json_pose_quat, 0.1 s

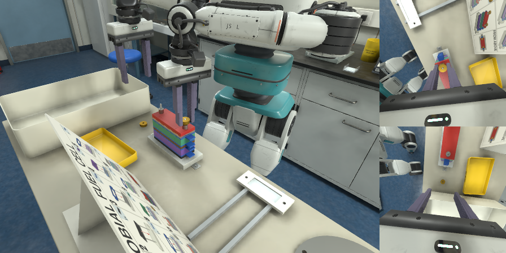R 411 -254 197, 0 0 -100, 97 -24 0, 75. L 471 -18 145, 0 0 -100, 90 -44 0, 26. Base. Camera 930 305 499, -69 -46 -56, -56 83 1
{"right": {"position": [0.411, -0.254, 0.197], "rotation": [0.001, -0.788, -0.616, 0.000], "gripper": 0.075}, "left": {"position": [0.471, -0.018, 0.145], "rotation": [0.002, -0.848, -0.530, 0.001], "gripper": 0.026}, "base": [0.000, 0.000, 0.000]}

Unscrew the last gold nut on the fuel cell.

{"left": {"position": [0.470, -0.019, 0.145], "rotation": [0.002, -0.704, -0.710, 0.001], "gripper": 0.013}}
